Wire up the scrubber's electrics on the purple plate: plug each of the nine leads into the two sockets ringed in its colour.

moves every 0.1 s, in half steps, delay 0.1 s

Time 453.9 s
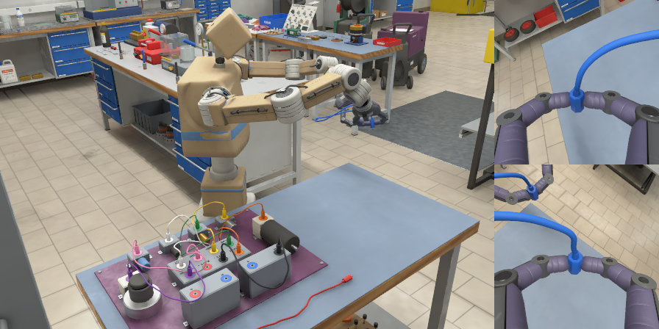C526 R606650627542571556589477461009t500485630i500511631e523610577 L603662659537561430407523470008t500513628i500488630e548629753

hold
B500500499
B498495492
B494488478
Lt500478485i500534468 B489479461
B485472447
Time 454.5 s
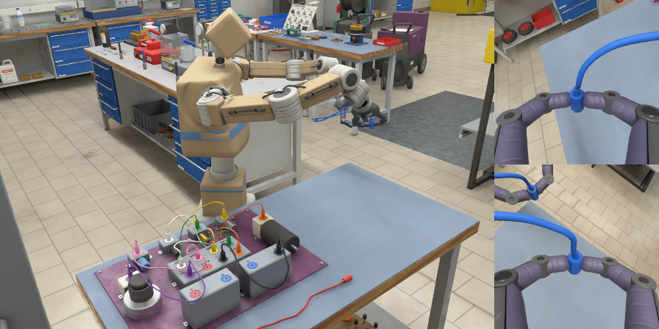C526 R604650622544572554588477459009t500485630i500511631e519610574 L602662654535561429406523473008t500513628i500488630e549629749

B482465435
B480461429
L498498501 B479460426
B478461427
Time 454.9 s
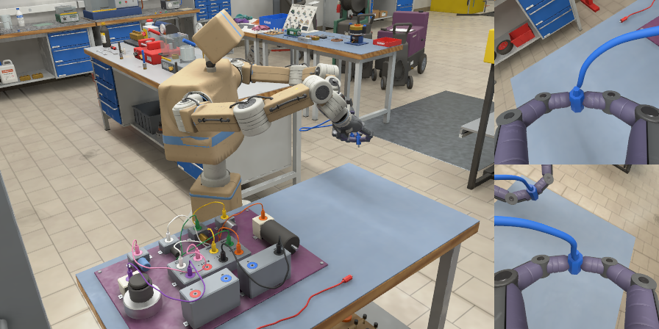C526 R582650586553571546580477444009t500485630i500511631e491611553 L585662618523561424403523489008t500513629i500488630e550629721

B480464432
B483469442
B488476454
B492484471
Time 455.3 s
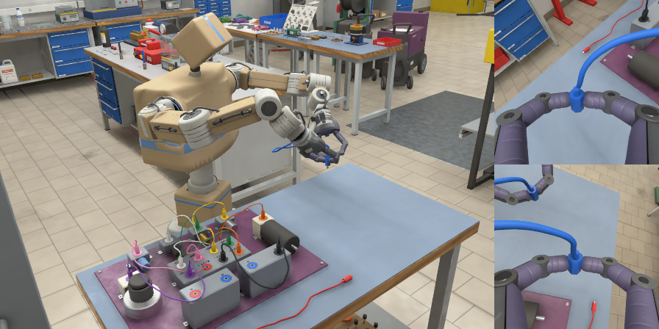C526 R550650551561571535568477430009t500485630i500511631e455610537 L559662582508561421403523508008t500513629i500488630e545629691

B497492487
B499493489
B500486477
B500476460
